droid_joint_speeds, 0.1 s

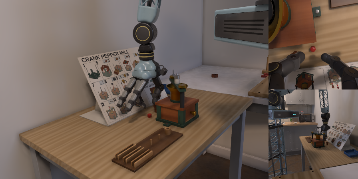R joints -40 52 7 118 -25 12 -54, 436 391 890, -1 -1 -100, -54 84 0, 38, tips 0 -32 175, 30 124 157, 0 29 178, -30 124 157. Torso joints 693. Base. Camera -480 499 1212, 96 -5 -28, -7 -100 -6

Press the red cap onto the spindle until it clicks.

[-0.11, 0.04, -0.11, 0.03, 0.08, -0.15, 0.18, 0.75, 0.000, 0.000, 0.000, 0.000, 0.000, 0.000, 0.000, 0.000, 0.000, 0.000, 0.000, 0.000, 0.001, 0.000, 0.000, 0.00]
